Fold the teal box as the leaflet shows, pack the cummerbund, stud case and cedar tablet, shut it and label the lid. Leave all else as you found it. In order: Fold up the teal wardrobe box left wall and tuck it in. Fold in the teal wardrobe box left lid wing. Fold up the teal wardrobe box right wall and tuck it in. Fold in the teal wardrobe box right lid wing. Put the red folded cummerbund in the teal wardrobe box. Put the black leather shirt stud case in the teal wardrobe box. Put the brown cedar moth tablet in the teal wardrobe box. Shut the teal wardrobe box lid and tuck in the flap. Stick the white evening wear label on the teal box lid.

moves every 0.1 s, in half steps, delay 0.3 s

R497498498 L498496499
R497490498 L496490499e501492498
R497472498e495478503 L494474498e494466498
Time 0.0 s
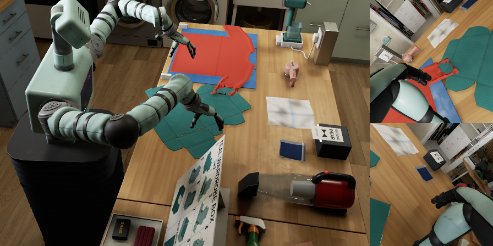C542 R525727492500600500600500498081t513490603i518589604m503590605e462674429 L504727608500600500400500503081t513510603i518411604m503410605e426695659

R496458499501500498500e492464507 L494458498500500497500e495454496
R494456498e492458507 L496454499e500458497
R497466498e495462509 L497464500500500500500e504464498
R500484500e501478508 L500484500e505478497
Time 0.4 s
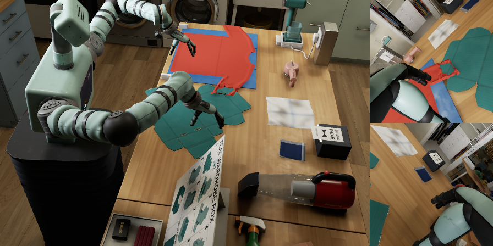C542 R525721492500600500600500498081t513490603i518589604m503590605e461669429 L504722608500600500400500503081t513510603i518411604m503410605e425688659

R503498500 Le507498498
hold
R500498497
R497494498500500500500 L497494498500500500500
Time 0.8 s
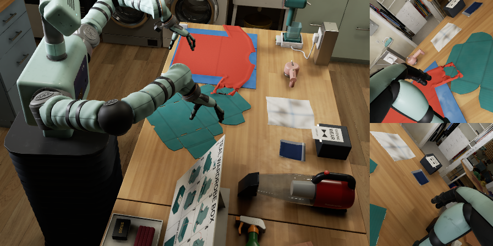C542 R525717492500600500600500498081t513490603i518589604m503590605e460663430 L503718609500600500400500503081t513510603i518411604m503410605e425682659

R494494498
R493496499
R493500505506504502500
R489508514517508508500
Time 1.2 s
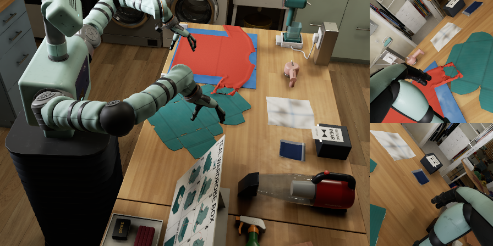C542 R525718492500600500600500498081t513490603i518589604m503590605e460664430 L504718608500600500400500503081t513510603i518411604m503410605e425683659

R483514525527512514500e504512498
R476516534537520521500e504512498
R468516544546528526500e507522495
R462516554555534533500e508530493
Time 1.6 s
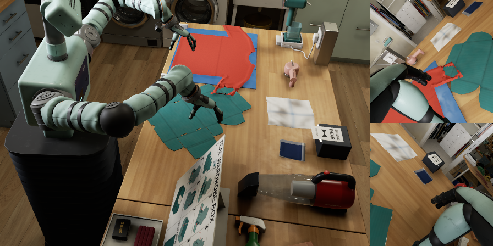C542 R523720496494599512599507492081t513490603i518589604m503590605e461665430 L504718608500600500400500503081t513510603i518411604m503410605e425683659

R459510562564542545500e508532493
R458502566569550555500e507540491
R459492567573558566500e507542491
R462482564576564578500e504544488
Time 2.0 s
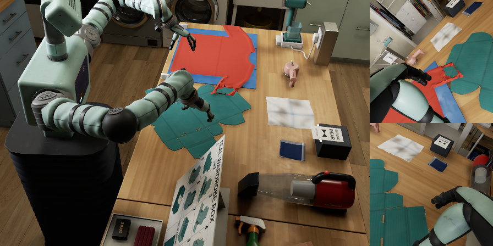C542 R515723510479581554589539476081t513490603i518589604m503590605e462671429 L504718608500600500400500503081t513510603i518411604m503410605e425683659

R470468560579570590500e503550487
R481454556581574605500e505556491
R499438553584570613500e505560494
R523426549590566609500e507562501
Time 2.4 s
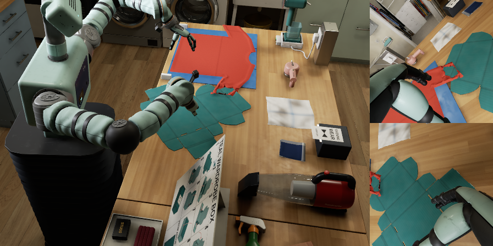C542 R508718526487524596536592482081t513490603i518589604m503590605e463680426 L504718608500600500400500503081t513510603i518411604m503410605e425682659

R550420540592564603500e511562511
R574430520590562599500e514564518
R589454497586564601500e511566521
R595490476582566606500e509568525
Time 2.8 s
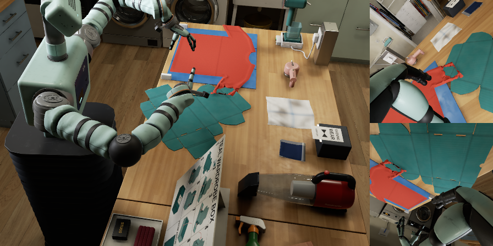C542 R515701537543470585463580547081t513490603i518589604m503590605e465692427 L504717608500600500400500503081t513510603i518411604m503410605e425682659

R589528461576566611500e506568525
R574564452567564615500e503566525
R554590448559562613500e500558523
R531598448548558607500e499548520
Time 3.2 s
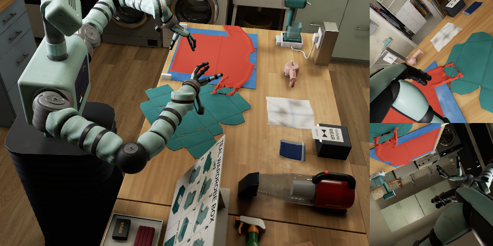C542 R537699531594491533467499594081t513490603i518589604m503590605e467705432 L504718608500600500400500503081t513510603i518411604m503410605e425682659

R504596450539554599500e499538517
R482588455529550592500e499526514
R465576460520544585500e499520514
R454566468513536577500e500518513
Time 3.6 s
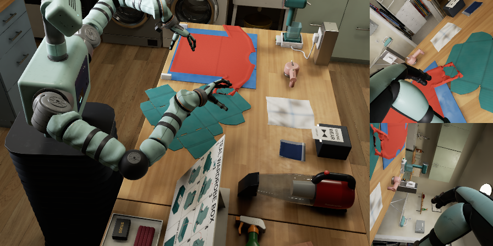C542 R545723519579561502530459586081t513490603i518589604m503590605e466716435 L504718608500600500400500503081t513510603i518411604m503410605e425683659

R447554473508530567500e501514511
R446542478505524558500e500512510
R450530483503516548500e500510510
R454520487499512540500e501508508
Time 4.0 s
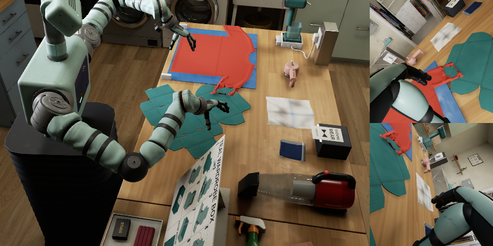C542 R534740512530595495572481567081t513490603i518589604m503590605e466720437 L504718608500600500400500503081t513510603i518411604m503410605e425683659

R462514487498508532500e501506508
R472508490499506524500e501504506
R481502495499504514500e502502504
R490500497e502502504
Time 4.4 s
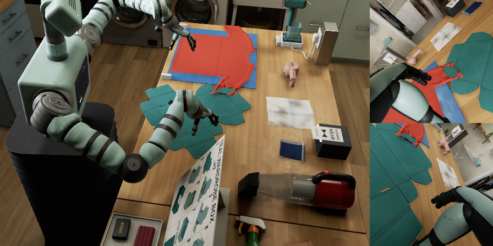C542 R523746509499600494580505559081t513490603i518589604m503590605e465722439 L504718608500600500400500503081t513510603i518411604m503410605e425682659

R495498496499500502500
R497496498
hold
hold
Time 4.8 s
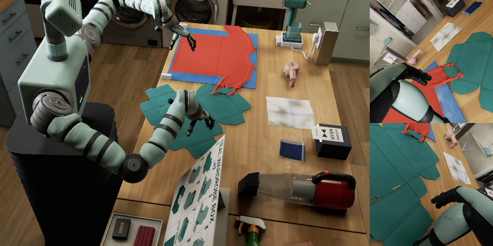C542 R520746508492599494581511558081t513490603i518589604m503590605e466722439 L504718608500600500400500503081t513510603i518411604m503410605e425682659

hold
hold
R497496498
R495494496
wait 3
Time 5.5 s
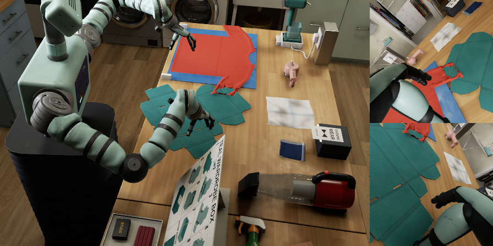C542 R520746508491599493581511558081t513490603i518589604m503590605e466722439 L504718608500600500400500503081t513510603i518411604m503410605e425682659

R509534505 L529522482500504500500t500495501i500505501m500505500
R518568509 L560546466500508500500
R515572507503500500500 L573556463501508498500i500505501m500505500
R507562501 L571558465501506498500t500496500i500504500m500505500
R500552497 L566560468501506498500t500492501i500505501m500502500
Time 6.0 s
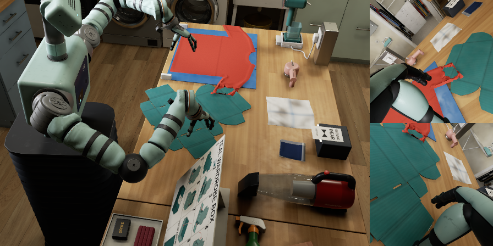C542 R521751509491599494581511558081t513490603i518589604m503590605e465726441 L508721606500600500400500505081t513508604i518414605m503413605e433690657

R496538499 L564562471500506497500t500498500i500501500m500502500
R496520499 L565564475500504497500t500493501i500504500m500503500
L566566481t500502499i500499499m500501500
L569570483501502498500t500502500
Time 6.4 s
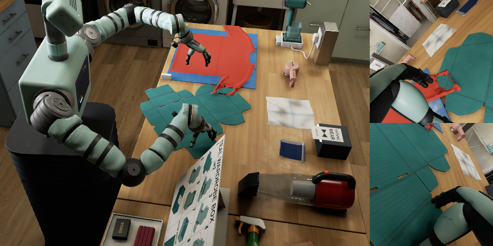C542 R523765510491599494581510558081t513490603i518589604m503590605e462732442 L524735599499600500400499510070t513501605i518420606m504418605e447704649

L570570486
L566572491
Rm501500501 L558568495
L532542498
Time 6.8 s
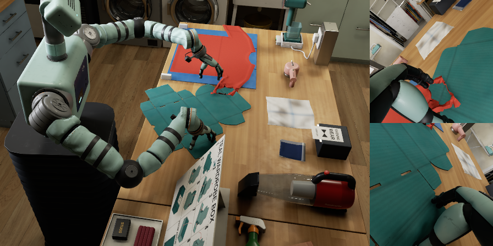C542 R523766510493600495581508558081t513490603i518589604m503590604e461733442 L539750595499600500401499512070t513501605i518419605m504419605e456714638

Rm501500502 L510512500
hold
hold
hold
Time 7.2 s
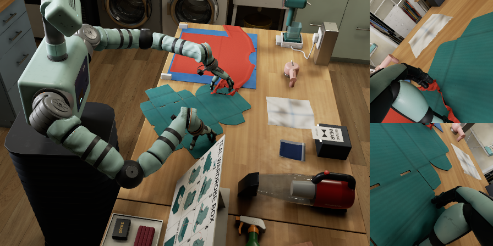C542 R524766510493600495581508558081t513490603i518589604m503589605e461733442 L549762594500600500401500512071t513502605i518419605m504419605e460719631

Rm501500501
hold
L500496497
hold
L500496500
Rm501501500
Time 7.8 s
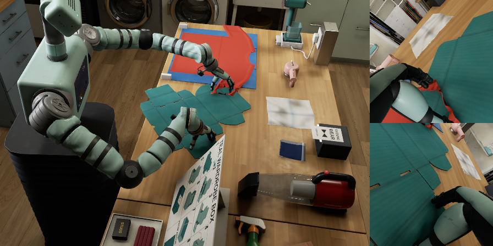C542 R523766510494600496581508558081t513490603i518589604m503589606e461733442 L549762594500600500401500512071t513502605i518419605m504419605e461719631

hold
L498508499500502500500
L497528498
L501530508500502500500t500499500i500502501m500501500
L506514528t500495501i500505501m500502500
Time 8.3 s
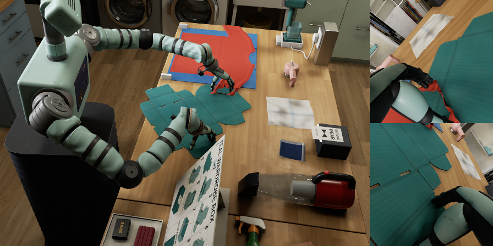C542 R523766510493600495581508558081t513490603i518589604m503590605e461733442 L549763594500600500401500513071t513502605i518419605m504419605e460720631

L509502540500502500500t500499500i500501500m500501500
L511500544500502500500t500493500i500505500m499502500
L512502546500506500500t500486500i499510500m499505500
L515504545500512500500t500485500i499511500m500506500
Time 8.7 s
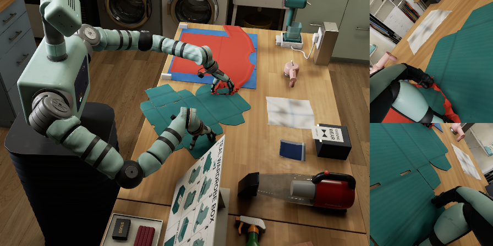C542 R523766509493600495581508558081t513490603i518589604m504590605e461733442 L551767599500600500401501514066t513500605i518422606m504421605e460721632

L511506537503510500500t499492500i499506500
Rm500499502 Lt498502499i500499500m500503500
L501504508500500500500t499505499i500499500m499504500
L499504504
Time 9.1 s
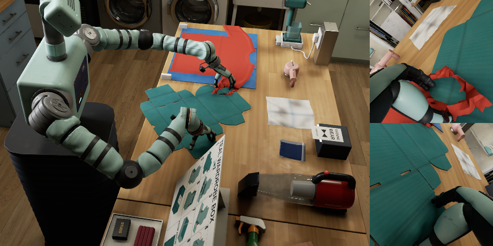C542 R523766509493600495581508558081t513490603i518589604m504591605e461733442 L553767607501600500402501521047t514488605i517432606m504427605e460720632

Lt500501500
hold
R497508500m501499500 L499506504492500504500
R497510500 L499506504481500505500
L498508506476500504500
